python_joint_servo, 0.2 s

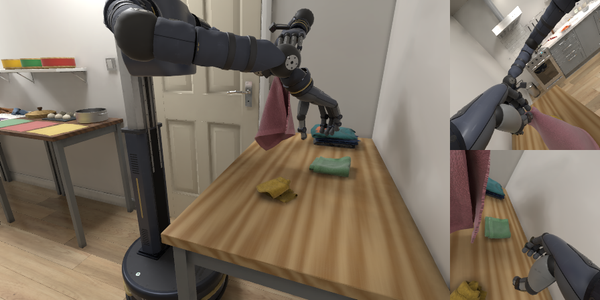R joints 68 46 -82 85 82 -39 -10, 624 -173 994, 7 6 -100, 70 71 9, 53, tips 15 13 124, 21 81 125, 4 81 125, -13 81 121, -28 83 109. L joints 58 20 -42 91 96 -79 -41, 505 -24 1169, -4 -34 -94, 11 93 -34, 0, tips 18 -41 123, 21 -58 125, 4 -54 124, -12 -52 121, -27 -54 109. Torso joints 817. Base. Camera 650 -878 1172, -36 87 -32, 93 38 -2
right.servo_j([1.192, 0.796, -1.425, 1.477, 1.433, -0.688, -0.170])
right.gripper.move(0.053)
right.move_thumb(0.015, 0.013, 0.124)
right.move_index(0.021, 0.081, 0.125)
right.move_middle(0.004, 0.081, 0.125)
right.move_ring(-0.013, 0.081, 0.121)
right.move_little(-0.028, 0.083, 0.109)
left.servo_j([1.020, 0.356, -0.735, 1.589, 1.673, -1.381, -0.716])
left.gripper.move(0.000)
left.move_thumb(0.018, -0.041, 0.123)
left.move_index(0.021, -0.058, 0.125)
left.move_middle(0.004, -0.054, 0.124)
left.move_ring(-0.012, -0.052, 0.121)
left.move_little(-0.027, -0.054, 0.109)
torso.move(0.817)
base.move(0.000, 0.000, 0.000)

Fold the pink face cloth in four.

right.gripper.move(0.052)
right.move_index(0.021, 0.080, 0.125)
right.move_ring(-0.013, 0.082, 0.121)
left.move_thumb(0.016, -0.049, 0.120)
left.move_index(0.020, -0.050, 0.123)
left.move_middle(0.004, -0.054, 0.123)
left.move_ring(-0.012, -0.053, 0.121)
base.move(0.000, 0.000, -0.001)
